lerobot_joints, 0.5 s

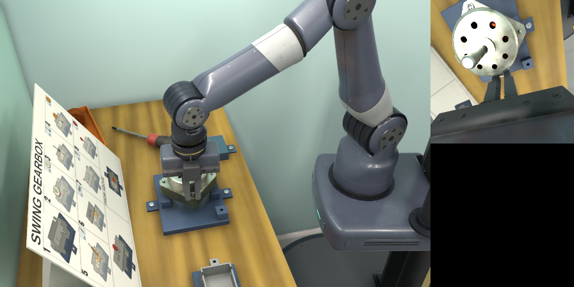R joints -24 29 81 0 70 107, 476 184 84, -1 -1 -100, -99 -12 1, 10. Torso joints 419. Base. Camera 417 885 791, 1 -77 -63, -100 0 -1
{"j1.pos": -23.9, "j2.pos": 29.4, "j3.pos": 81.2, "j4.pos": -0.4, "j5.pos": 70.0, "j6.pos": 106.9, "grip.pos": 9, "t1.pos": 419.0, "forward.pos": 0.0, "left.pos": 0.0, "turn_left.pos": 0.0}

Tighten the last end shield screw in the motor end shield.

{"j1.pos": -24.0, "j2.pos": 29.0, "j3.pos": 81.8, "j4.pos": -0.6, "j5.pos": 69.3, "j6.pos": 102.0, "grip.pos": 22, "t1.pos": 419.0, "forward.pos": -0.1, "left.pos": 0.1, "turn_left.pos": 0.0}
